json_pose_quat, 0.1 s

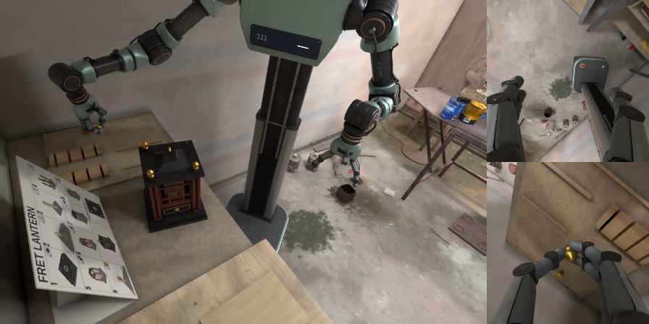R 404 -566 1025, -30 -2 -95, 95 0 -30, 3, tips 0 -10 145, 12 10 146, -12 10 146. L 270 285 1056, 0 0 -100, 0 -100 0, 126, tips 0 75 145, 12 -74 147, -12 -74 147. Base. Camera 1019 177 1669, -72 -20 -67, -36 93 11
{"right": {"position": [0.404, -0.566, 1.025], "rotation": [0.101, -0.696, -0.701, 0.115], "gripper": 0.003, "thumb": [0.000, -0.010, 0.145], "index": [0.012, 0.010, 0.146], "middle": [-0.012, 0.010, 0.146]}, "left": {"position": [0.270, 0.285, 1.056], "rotation": [0.001, -1.000, 0.001, 0.001], "gripper": 0.126, "thumb": [0.000, 0.075, 0.145], "index": [0.012, -0.074, 0.147], "middle": [-0.012, -0.074, 0.147]}, "base": [0.000, 0.000, 0.000]}

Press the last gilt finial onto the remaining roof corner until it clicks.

{"right": {"position": [0.404, -0.564, 1.026], "gripper": 0.000, "thumb": [0.000, -0.001, 0.141], "index": [0.012, 0.003, 0.143], "middle": [-0.012, 0.003, 0.143]}, "left": {"position": [0.270, 0.287, 1.055]}, "base": [0.005, 0.052, 0.003]}
